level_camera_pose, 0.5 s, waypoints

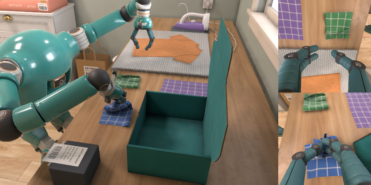R -88 545 834, 18 74 65, 97 -2 -24, 0, tips 0 -8 145, 12 1 146, -12 4 147. L 15 445 1163, -2 100 -6, -97 0 23, 31, tips 0 25 146, 12 -23 146, -12 -23 147. Base. Camera 1382, 0 53 85, 100 0 0
R478636459518574565597498476000t500500500i500500500m500500500 L504611541498600494403500523031t500500500i500500500m500500500 B500500500

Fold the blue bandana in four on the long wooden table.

R477642453519566573597499476000t500529481i500477486m500477486 L504611541498600494403500523030
